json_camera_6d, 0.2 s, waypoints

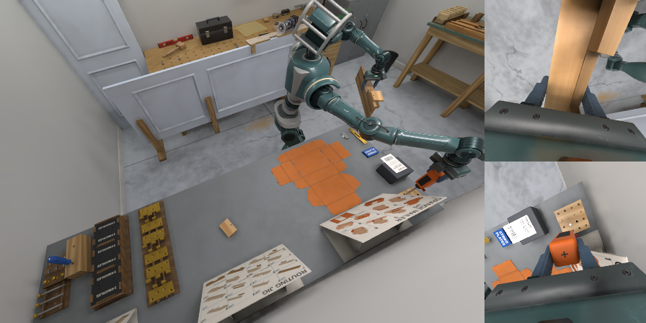R 842 59 813, 28 51 81, 20 79 -57, 42. L 883 -516 1314, 11 56 82, -99 -5 16, 58. Base. Camera 1035, -8 -56 -82
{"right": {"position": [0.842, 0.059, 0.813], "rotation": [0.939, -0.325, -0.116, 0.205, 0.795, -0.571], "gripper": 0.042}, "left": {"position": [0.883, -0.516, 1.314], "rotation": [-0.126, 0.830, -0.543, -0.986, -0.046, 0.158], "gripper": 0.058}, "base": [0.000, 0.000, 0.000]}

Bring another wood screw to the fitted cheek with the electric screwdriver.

{"right": {"position": [0.843, 0.062, 0.818], "rotation": [0.935, -0.335, -0.115, 0.213, 0.792, -0.572], "gripper": 0.032}, "left": {"position": [0.882, -0.518, 1.311], "rotation": [-0.128, 0.824, -0.552, -0.987, -0.050, 0.155], "gripper": 0.018}, "base": [0.000, 0.000, 0.000]}
